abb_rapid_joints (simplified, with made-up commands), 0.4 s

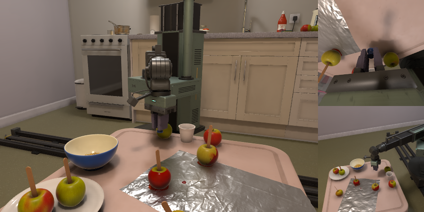R joints -47 121 121 0 -90 48, 488 471 90, 0 0 -100, -2 -100 0, 16. Torso joints 253. Base. Camera 996 957 337, -70 -67 -25, -70 72 0
MoveAbsJ [-47.1,121.4,121.4,-0.1,-89.9,48.0], v10, fine, tool0;
g_MoveTo 15.8;
Set_torso [252.6];
Set_base [0.0,0.0,0.0];

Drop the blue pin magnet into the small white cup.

MoveAbsJ [-54.4,98.1,98.1,-0.2,-89.8,57.0], v300, fine, tool0;
g_MoveTo 12.7;
Set_base [0.1,-0.1,0.0];
